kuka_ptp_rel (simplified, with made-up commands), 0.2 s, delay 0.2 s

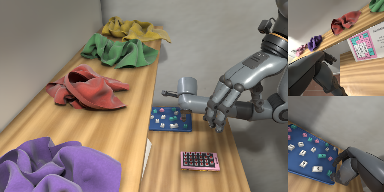R joints 0 3 22 97 -34 -105 99, 345 -519 69, 3 -3 -100, -62 -79 0, 10, tips 17 28 124, 25 65 125, 6 44 75, -13 40 67. L joints 89 52 -59 109 -112 93 -107, 500 0 416, 0 0 -100, -100 0 0, 96, tips 17 13 122, 29 -106 123, 6 -107 125, -18 -107 121. Torso joints 750. Camera 825 399 715, -27 -84 -47, -95 32 -3

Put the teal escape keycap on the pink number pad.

R: PTP_REL {A1 1.84, A2 -1.22, A3 2.42, A4 -1.68, A5 -1.55, A6 -0.25, A7 1.00}
R: GRIP(10.1)
L: PTP_REL {A1 0.06, A2 -0.12, A3 -0.02, A4 -0.13, A5 -0.01, A6 0.04, A7 -0.02}
